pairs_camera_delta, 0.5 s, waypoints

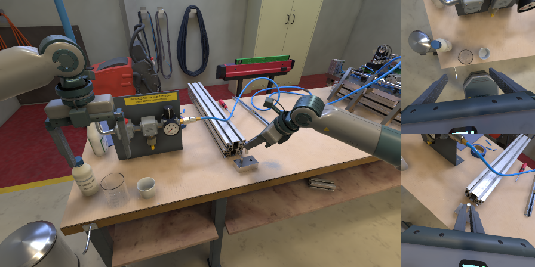R 184 42 749, -39 39 83, 67 -50 55, 11. L -268 62 535, 0 82 57, 96 -15 22, 128. Camera 586, 0 -82 -57

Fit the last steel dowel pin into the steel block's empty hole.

R: position x=+32 y=+20 z=+30 rotation rx=-6.2 ry=+5.1 rz=+17.4 grip=-11 | L: position x=+0 y=+0 z=+0
